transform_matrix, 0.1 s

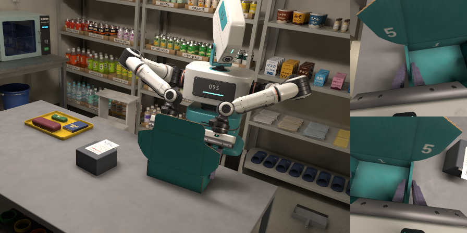R 540 -111 46, 42 -3 -91, -8 -100 0, 22. L 560 108 45, 42 -3 -90, -8 -100 -1, 22. Base. Camera 1672 304 718, -89 -28 -37, -34 94 9
right matrix: 0.903 -0.081 0.423 0.540 -0.075 -0.997 -0.030 -0.111 0.424 -0.005 -0.906 0.046; gripper: 0.022
left matrix: 0.902 -0.079 0.425 0.560 -0.074 -0.997 -0.028 0.108 0.426 -0.006 -0.905 0.045; gripper: 0.022
base: 0.000 0.000 0.000

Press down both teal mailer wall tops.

right matrix: 0.904 -0.082 0.420 0.540 -0.074 -0.997 -0.035 -0.112 0.421 0.001 -0.907 0.073
left matrix: 0.903 -0.079 0.423 0.560 -0.076 -0.997 -0.025 0.108 0.424 -0.009 -0.906 0.073; gripper: 0.023
